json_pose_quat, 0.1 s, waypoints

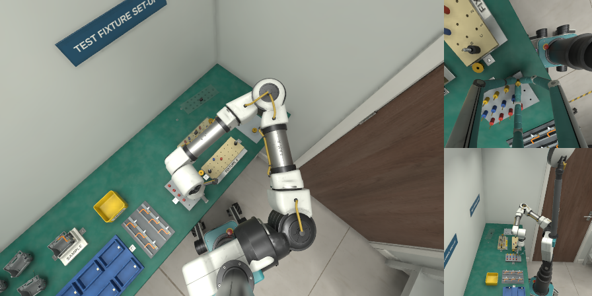R 312 15 31, 0 0 -100, -78 62 0, 8, tips 0 -10 199, 9 5 199, -9 5 199. Base. Camera 153 -28 937, 33 -15 -93, -42 -91 0
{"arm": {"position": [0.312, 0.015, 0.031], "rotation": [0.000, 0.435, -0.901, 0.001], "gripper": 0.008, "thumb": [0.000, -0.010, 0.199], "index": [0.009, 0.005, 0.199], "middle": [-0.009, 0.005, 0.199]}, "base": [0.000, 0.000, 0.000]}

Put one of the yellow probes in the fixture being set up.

{"arm": {"position": [0.312, 0.015, 0.046], "rotation": [-0.001, 0.434, -0.901, 0.000], "gripper": 0.000, "thumb": [0.000, -0.004, 0.197], "index": [0.001, 0.000, 0.196], "middle": [0.000, 0.000, 0.196]}, "base": [0.000, -0.001, 0.000]}
